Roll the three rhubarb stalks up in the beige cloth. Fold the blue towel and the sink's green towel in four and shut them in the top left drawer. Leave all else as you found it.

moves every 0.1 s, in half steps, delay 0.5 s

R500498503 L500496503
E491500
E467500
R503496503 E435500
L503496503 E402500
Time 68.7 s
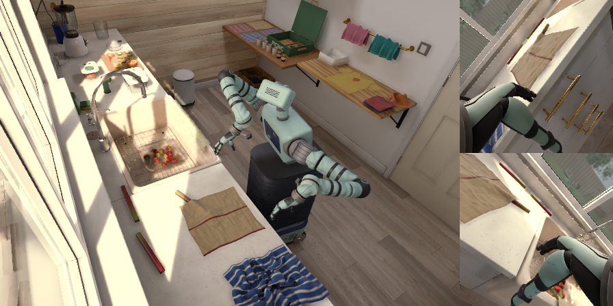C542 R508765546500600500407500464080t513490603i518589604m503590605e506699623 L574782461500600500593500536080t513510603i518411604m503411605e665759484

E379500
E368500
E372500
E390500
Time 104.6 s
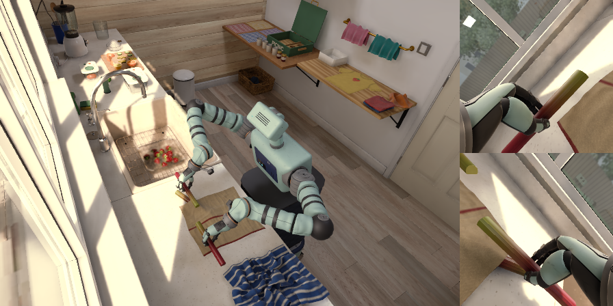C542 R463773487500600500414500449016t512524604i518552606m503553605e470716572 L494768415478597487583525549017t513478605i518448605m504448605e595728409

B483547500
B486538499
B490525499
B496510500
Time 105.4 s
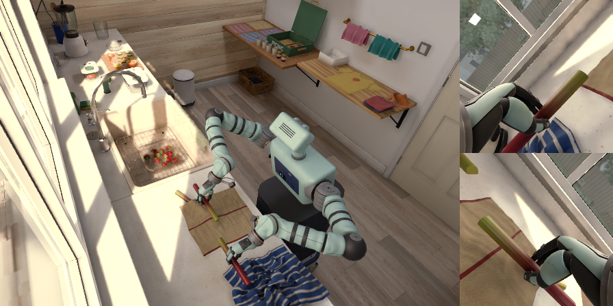C542 R489773466499600501414500450016t512524604i518552606m503553605e495716552 L519768394477596488583526549017t513478605i518448605m504448605e619728388

hold
L503496502
hold
hold
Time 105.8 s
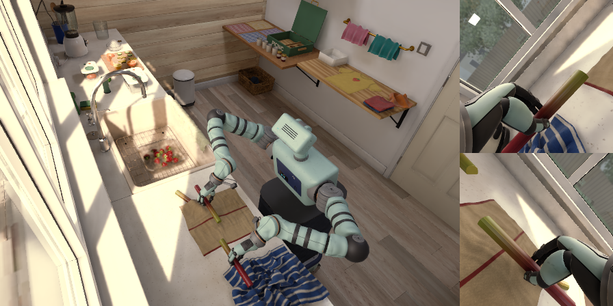C542 R488773467500600500414500450016t512524604i518552606m503553605e496716552 L518768395478597487583526549017t513478605i518448605m504448605e620728388

hold
hold
R503498502 L503498502
Re499500497 Le495496501
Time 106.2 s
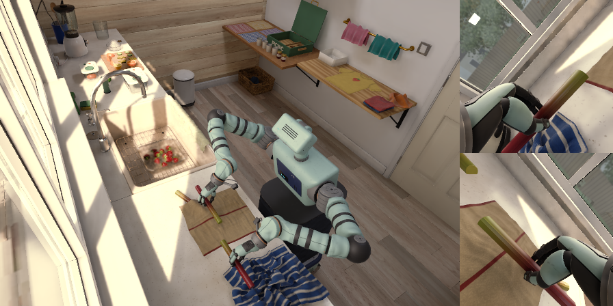C542 R489773466500600500414500450016t512524604i518552606m503553605e496716552 L520768394477597487583526549017t513478605i518448605m504448605e620728388

R501498503e500498496 Le495492501
Re500494496 L501496503e492488502
R501498503 L501498503e492486502
Re503490495 Le493482503
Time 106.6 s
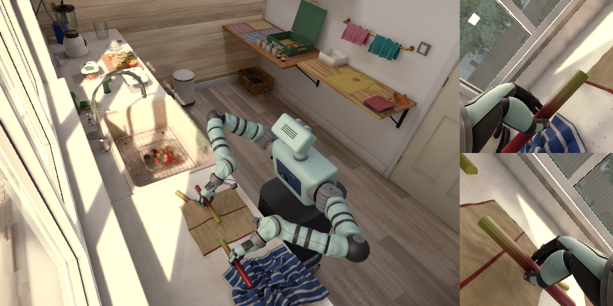C542 R489773467500600500414500450016t512524604i518552606m503553605e496716552 L519768394478597487583526549017t513478605i518448605m504448605e620728388

Re502490492 Le491482504
R501500503e504488493 Le493480503
Rt503513496e504486493 Le492476505
Re504488493 Le490478506
